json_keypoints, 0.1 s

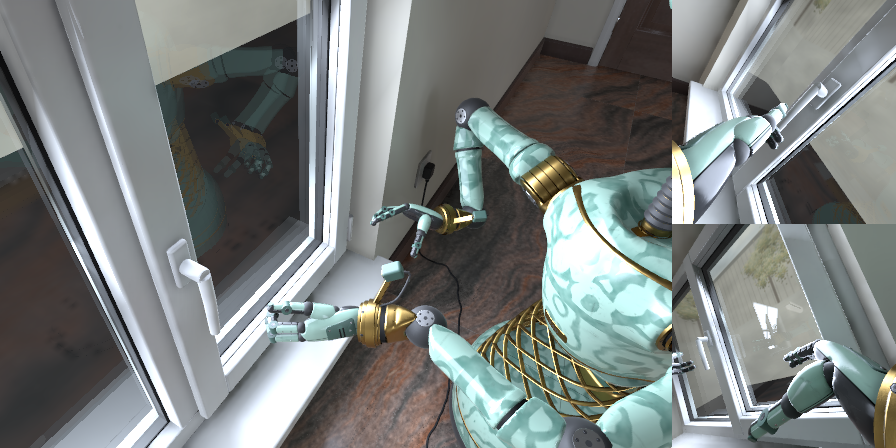R 317 -259 454, 80 57 -19, 60 -70 38, 81, tips 13 -10 103, 18 89 104, 3 90 105. L 562 -86 546, 46 -88 -11, -87 -47 15, 0, tips 54 -80 67, 19 -67 88, 4 -72 93. Camera 621 327 1065, -22 -71 -67, -97 25 4
{"right": {"points": [222.0, -328.2, 476.8, 287.2, -224.0, 434.3, 347.6, -294.5, 473.0], "thumb": [12.6, -10.3, 103.3], "index": [17.8, 89.0, 104.3], "middle": [3.4, 89.6, 105.3]}, "left": {"points": [507.4, 20.3, 558.9, 553.5, -90.3, 547.1, 570.8, -81.0, 544.0], "thumb": [54.3, -80.4, 67.1], "index": [19.3, -67.4, 88.0], "middle": [4.4, -71.5, 93.1]}}

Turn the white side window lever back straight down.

{"right": {"points": [221.7, -328.2, 476.6, 287.1, -224.1, 434.0, 347.4, -294.7, 472.6]}, "left": {"points": [488.7, 41.5, 558.5, 534.1, -69.5, 546.9, 551.6, -60.2, 543.8], "thumb": [54.9, -80.0, 67.2], "index": [19.3, -67.3, 87.9], "middle": [4.1, -71.0, 92.9]}}
